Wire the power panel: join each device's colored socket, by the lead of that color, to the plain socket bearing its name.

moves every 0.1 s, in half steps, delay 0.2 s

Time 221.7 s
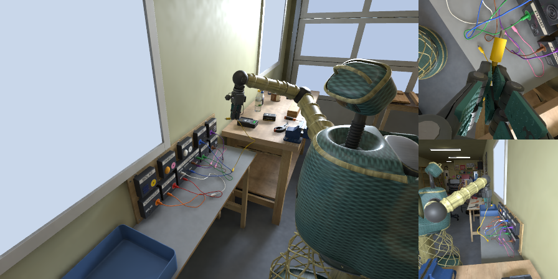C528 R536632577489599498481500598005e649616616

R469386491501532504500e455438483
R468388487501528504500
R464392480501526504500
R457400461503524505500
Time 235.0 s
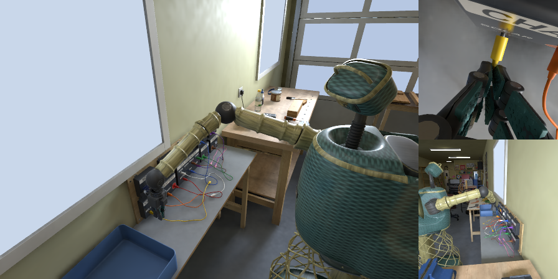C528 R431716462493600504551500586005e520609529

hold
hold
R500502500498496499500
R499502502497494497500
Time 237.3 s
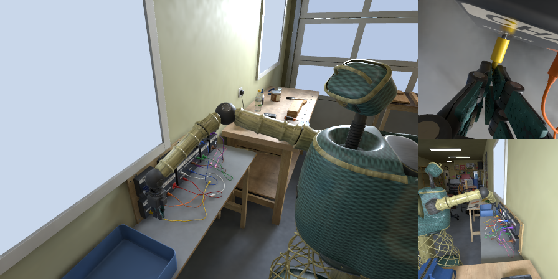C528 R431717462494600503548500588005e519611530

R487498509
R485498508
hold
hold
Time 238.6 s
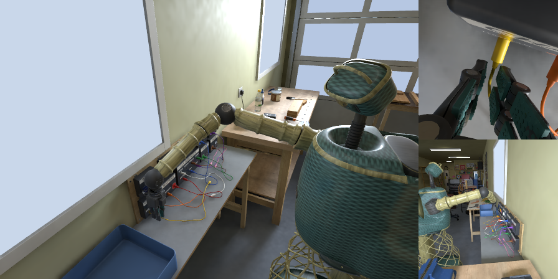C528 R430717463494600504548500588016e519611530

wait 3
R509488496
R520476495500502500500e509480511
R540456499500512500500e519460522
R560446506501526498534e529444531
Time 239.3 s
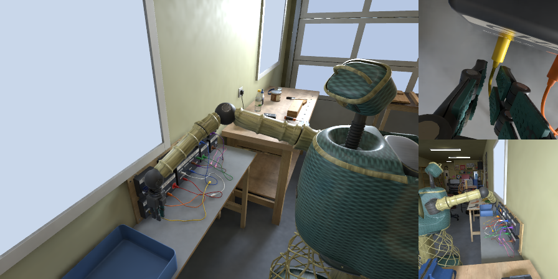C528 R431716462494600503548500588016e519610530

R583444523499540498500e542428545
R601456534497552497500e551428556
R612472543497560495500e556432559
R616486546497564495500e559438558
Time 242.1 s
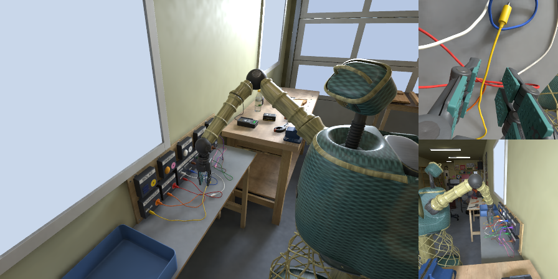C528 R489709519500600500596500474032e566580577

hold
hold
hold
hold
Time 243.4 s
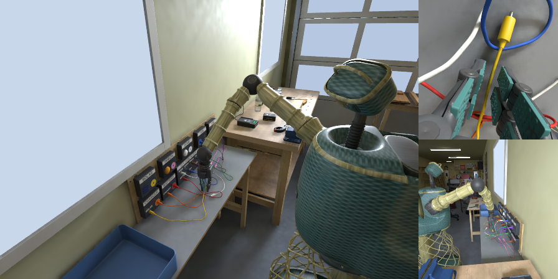C528 R490725523500600500596500471020e560587577

R500498500500500500480
hold
hold
hold
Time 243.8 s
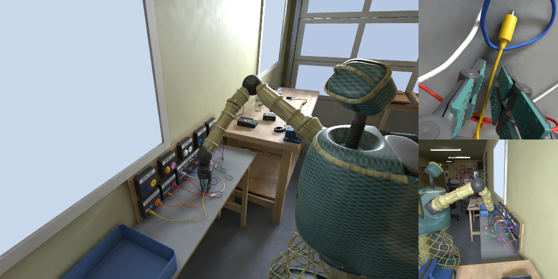C528 R490726523500600500596500471014e560588577

hold
hold
R500486500
R502470501
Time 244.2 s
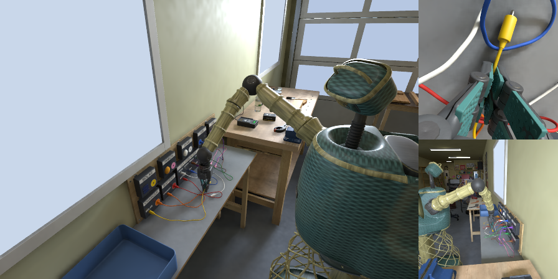C528 R490726523500600500596500471003e560588577

R502442499e528472506
R503420497e538462506
R504400495501502498500e546452506
R501388488501504498500e545450502
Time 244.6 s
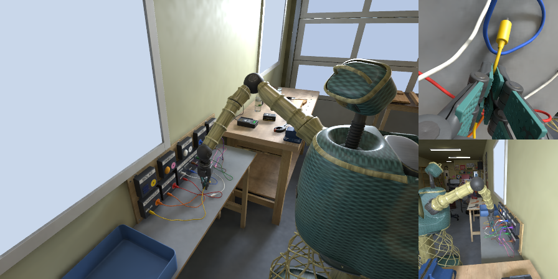C528 R490719523500600500596500471003e563584578

R497386472e534448489
R491394458500504500500e521450477
R480406438500506500500e500454463
R472418422501506498500e480460451
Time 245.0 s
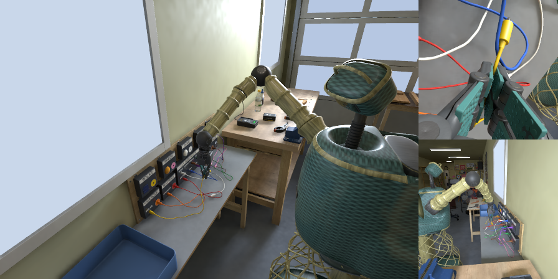C528 R490697520500600500595500470003e572574578

R466430414501504498500e468466443
R463436409500504500500e463470438
R462442404500504500500e462472436
R463444403500504500500e460476433
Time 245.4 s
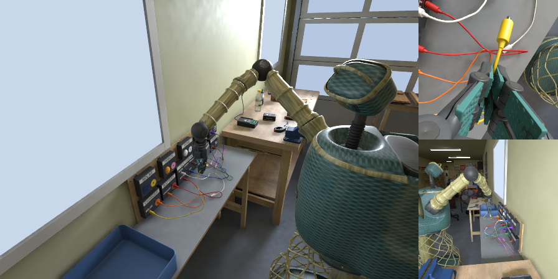C528 R485678505501600501594500466003e570564568

R459448401500506500500e459480431
R459452401e459482429
R459456400498504501500e458486426
R457460399498506501500e459490424
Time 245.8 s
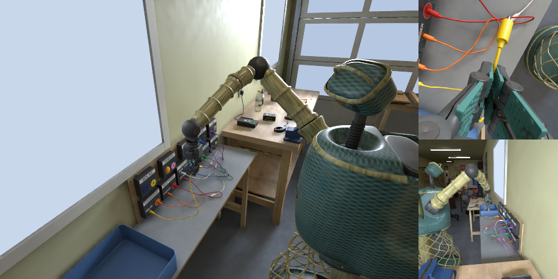C528 R476666485501600501593500463003e561559553

R458466397499506502500e456496419
R456472395500506500500e455500415
R457482393500508500500e454504411
R457496393499508502500
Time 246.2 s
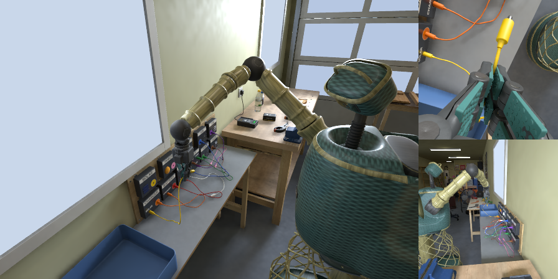C528 R467658463501600501591500459003e552557536

R464522399499506502500e465498387
R474550412499506502500e479488372
R493580442499506502500e490484385
R514600481e493494428
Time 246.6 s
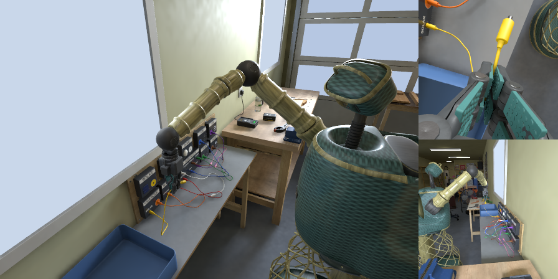C528 R459657440501600501589499454003e542557514

R530612512e496498453
R535612530e494506476
R537602539e490514499
R542600545e485518510
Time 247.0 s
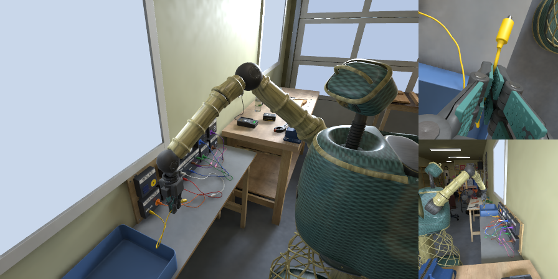C528 R460677433500600501588500452003e540556496

R545594554e488516515
R546588560e495506495
R545586564e494508490
R540584559e486518498
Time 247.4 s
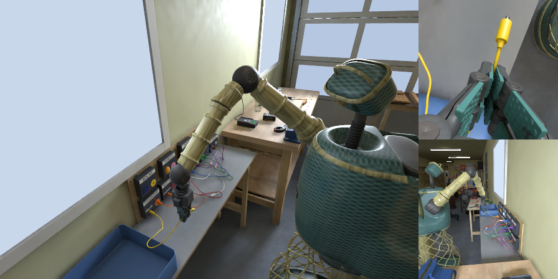C528 R468699443500600500588500452003e537559497

R528586543e475532499
R516580525
R507560506
R501534496500500500523
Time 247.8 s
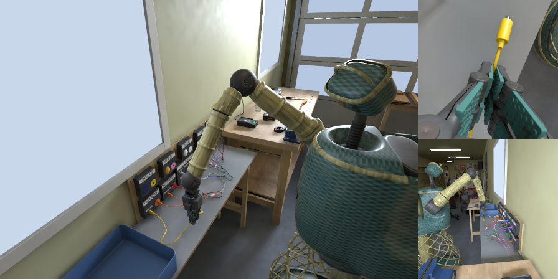C528 R476718455500600500588500452003e534564496

R499514496
hold
hold
hold
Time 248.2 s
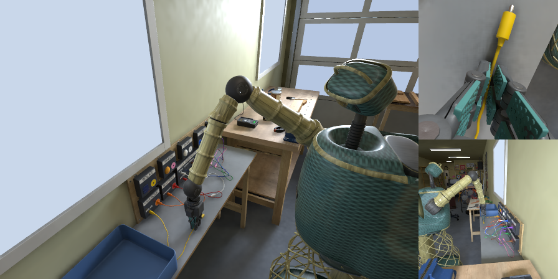C528 R477727455500600500588500452017e530569494

hold
hold
R505500512502500499500
R513500522505500497500
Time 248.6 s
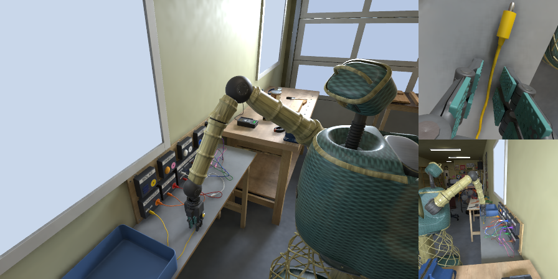C528 R477727456500600500588500452026e530569494

R515500527505500497500
R514500525505500497492e505494505
R506502514e501500504
R503506505e498502499
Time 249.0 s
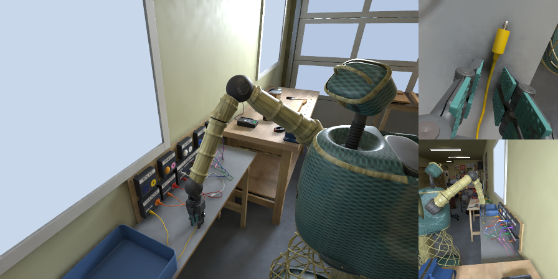C528 R479727460502600503588500452026e531568494

Re497502497
R500504500502500501483
hold
hold
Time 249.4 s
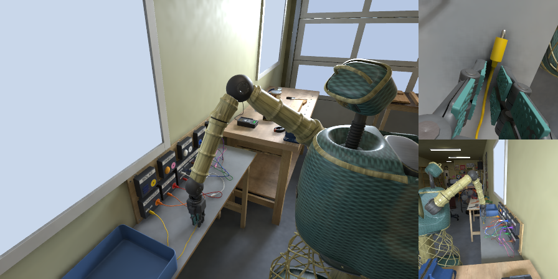C528 R480727461502600504588500452015e531568494

hold
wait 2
R500490500
R498474499500498500500
R494450498500490500500e522474527
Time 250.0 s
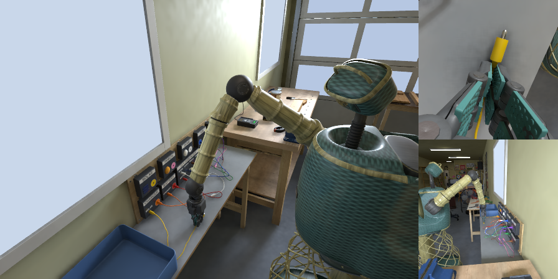C528 R480728461502600505588500452005e531568493

R488430497498480499500
R474426497498464499500
R461430498500450500500
R457438498500442500500e507502558
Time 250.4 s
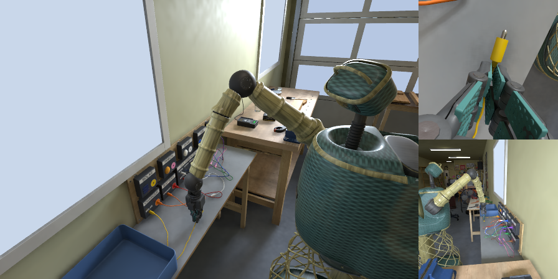C528 R479718461502600504591500459005e535563498

R458448501500440500500e504508561
R461452506500440500500e503512557
R464452509500440500500e504512553
R464452511500440500500e504514555
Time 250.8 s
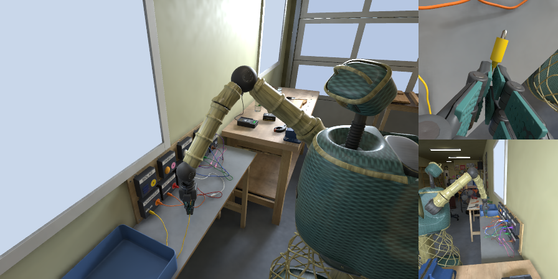C528 R470704461500600505600500498005e538562509

R463454513500440500500
R462454517498440499500
R457452519498440501500e505520551
R452448522499440502500e501526550
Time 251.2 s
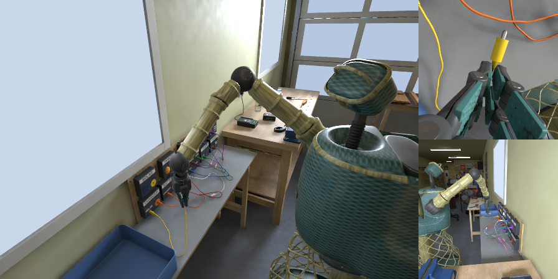C528 R462694463498600505591499542005e538565521

R446448524500442500500
R438456529500450500500
R441474527500462500500
R455488521499478502500e488526513
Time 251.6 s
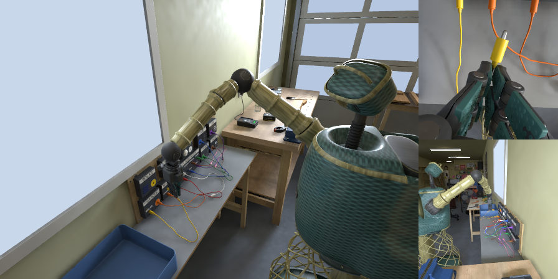C528 R452683468497600503564500577005e539570531

R472500513e490520508
R488502507
hold
R501500498
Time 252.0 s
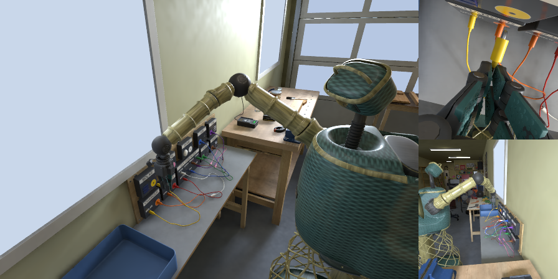C528 R442679473496600502549500587005e536575534

hold
hold
hold
R495500503500498500500
R490502508
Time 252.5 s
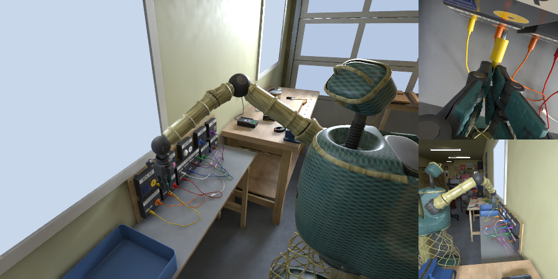C528 R442680473496600502549500587005e536576534

R485502508501498498500
R488500507
R488498505
R490498506
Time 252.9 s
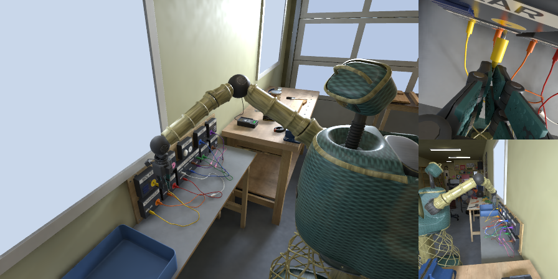C528 R440680475496600502548500588005e535577534

R490498506
R488498507501500502500
R485498508
R485498508503500505500
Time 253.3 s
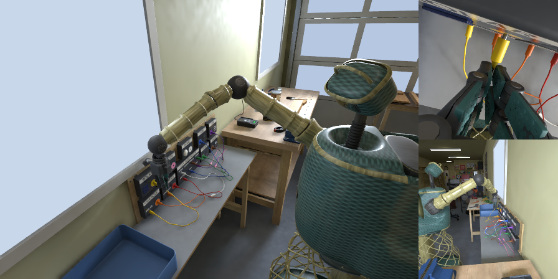C528 R438680475497600502547499588005e534578533

R483500510502500507500
R485500508502500507500
hold
hold
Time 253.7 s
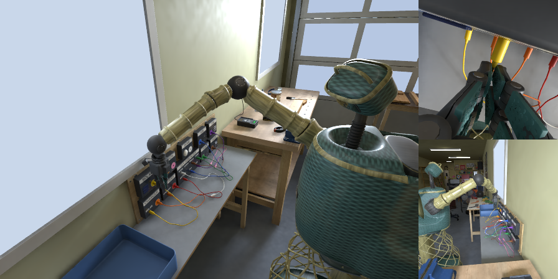C528 R437680476496600503547499588005e534578533

hold
R493500502499500502500
R501500498498500499500e502504509
R501500496
R501500498500500500510
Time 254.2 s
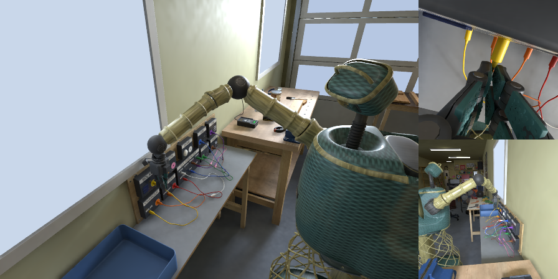C528 R437680476496600503547499588005e534578533

hold
hold
hold
R499500502
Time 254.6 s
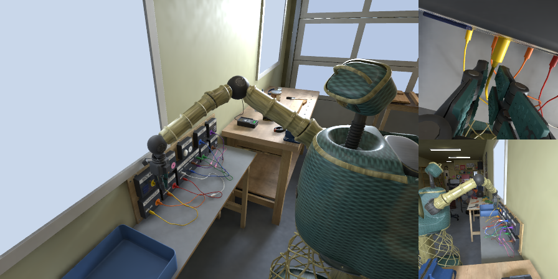C528 R437680476496600503548500588017e534578533

hold
hold
hold
hold
R511490499
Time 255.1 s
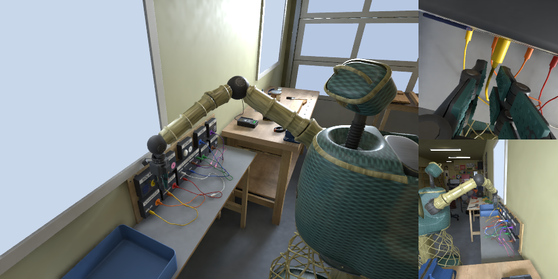C528 R437680476496600503548500588016e534578533

R523476500500498500500
R548460515500494500500
R573452530500490500518e557456555
R592450550498484499500e574456577
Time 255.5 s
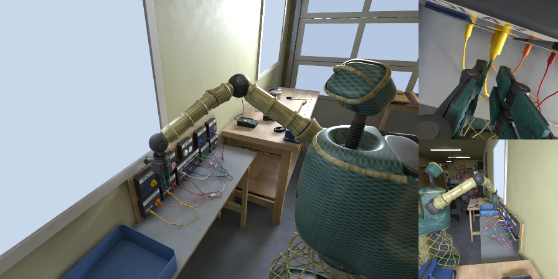C528 R440677476496600503547500589016e536576534

R602452566499480498500e588460588
R606456575499478498500e595466593
R603464578501476498500e597478593
R600472588501474498500e600490596
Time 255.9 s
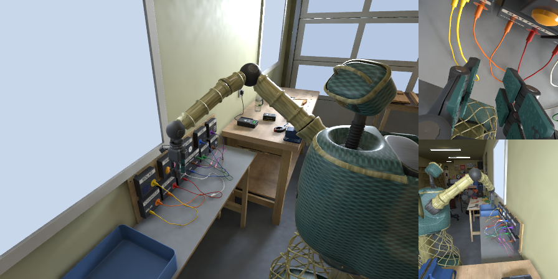C528 R460667487495600501535500594034e551566549

R596480595501474498500e602502597
R591486600501474498500e603514595
R588492603501472496500e603524593
R585496606501470496500e606534589
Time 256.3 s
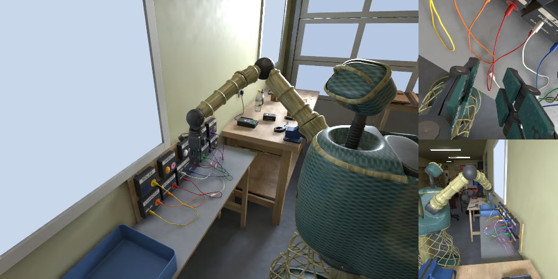C528 R481661506495600501517500598034e573563569

R582500610501468496500e609542586
R579504611501468498500e611550580
R575506612501468498500e609554572
R574512614501468496500e610564568
